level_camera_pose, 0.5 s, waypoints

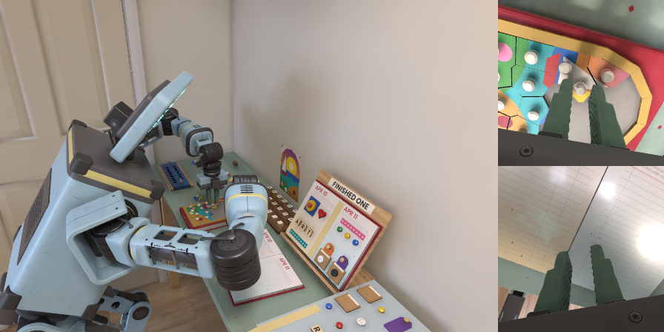R -6 687 885, 0 100 0, 83 0 -55, 21. L -136 717 1202, 0 100 0, 89 0 45, 18. Base. Camera 769, 0 42 91, 100 -1 0
R498672471500600500583500445021 L466679550500600500589500545018 B500500500

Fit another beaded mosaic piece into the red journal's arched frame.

L459674560500600500599500513021
